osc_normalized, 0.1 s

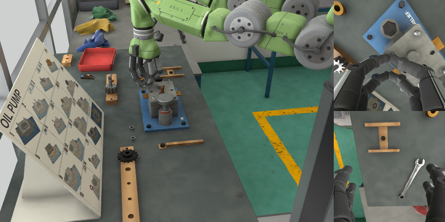R 445 -432 111, 0 0 -100, 100 1 0, 126, tips 18 -74 147, 18 74 146, -18 74 147, -18 -75 147. L 536 -149 87, 1 -1 -100, -73 68 -1, 0, tips 18 7 144, 18 -6 145, -18 -5 145, -18 4 145. Base. Camera 584 834 606, -10 -84 -54, -99 12 -2

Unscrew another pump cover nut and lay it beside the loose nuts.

[0.000, 0.000, 0.000, 0.000, 0.000, 0.000, -1.00, 0.000, 0.000, 0.000, 0.000, 0.000, 0.000, 0.000, 0.000, 0.000, 0.000, 0.000, 0.000, -0.009, 0.011, 0.000, -0.015, 0.004, 0.164, 1.00, 0.000, 0.000, 0.000, 0.000, 0.000, 0.000, 0.000, 0.000, 0.000, 0.000, 0.000, 0.000, 0.000, 0.000, 0.000]
